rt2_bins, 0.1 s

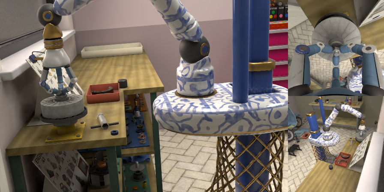R 542 119 947, 0 -1 -100, -80 -60 0, 19, tips 0 -18 132, 16 9 133, -15 8 132. Camera 325 1209 1225, -5 -96 -28, -99 8 -7

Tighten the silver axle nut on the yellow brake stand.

0 128 128 128 129 129 173 210 128 128 128 128 128 128 128 128 128
